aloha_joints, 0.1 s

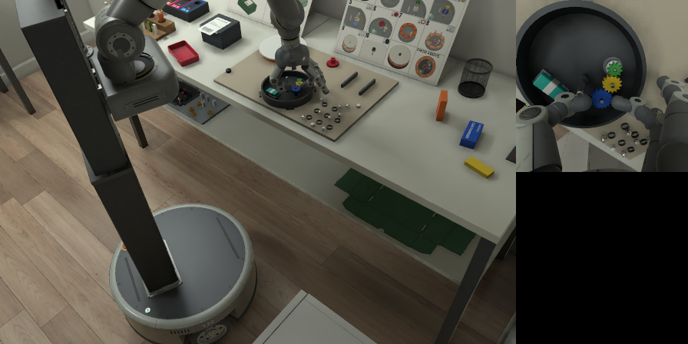R joints 9 47 14 111 -38 26 46, 571 12 883, 6 -2 -100, 91 -40 6, 29, tips 0 -28 158, 30 95 176, 0 25 160, -30 99 175. Torso joints 880. Base. Camera -29 -1152 1847, 24 65 -72, 90 -43 -9
[0.164, 0.820, 0.238, 1.942, -0.661, 0.445, 0.802, 0.19, 0.000, -0.028, 0.158, 0.030, 0.095, 0.176, 0.000, 0.025, 0.160, -0.030, 0.099, 0.175, 0.880, 0.000, 0.000, 0.000]

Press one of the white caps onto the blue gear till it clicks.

[0.164, 0.819, 0.239, 1.942, -0.661, 0.446, 0.802, 0.20, 0.000, -0.029, 0.158, 0.030, 0.115, 0.165, 0.000, 0.025, 0.160, -0.030, 0.119, 0.162, 0.880, 0.000, 0.000, 0.000]
